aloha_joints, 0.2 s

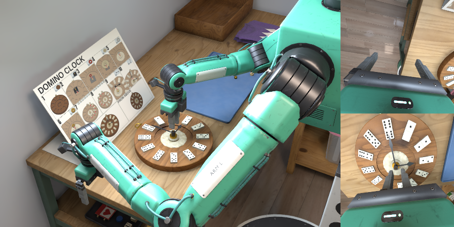R joints 38 11 -60 89 38 -99 60, 523 3 101, 0 0 -100, -1 -100 0, 22. L joints 26 42 -28 89 48 -95 20, 574 402 121, 0 0 -100, 0 -100 0, 110. Torso joints 775. Base. Camera -80 1058 1155, 39 -66 -64, -87 -49 -2
[0.452, 0.735, -0.486, 1.556, 0.835, -1.664, 0.344, 1.00, 0.662, 0.192, -1.055, 1.548, 0.667, -1.723, 1.041, 0.20, 0.775, 0.000, 0.000, 0.000]

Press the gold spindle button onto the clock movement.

[0.452, 0.735, -0.486, 1.557, 0.834, -1.665, 0.345, 1.00, 0.642, 0.258, -1.034, 1.605, 0.682, -1.725, 1.021, 0.20, 0.776, 0.000, 0.000, 0.000]
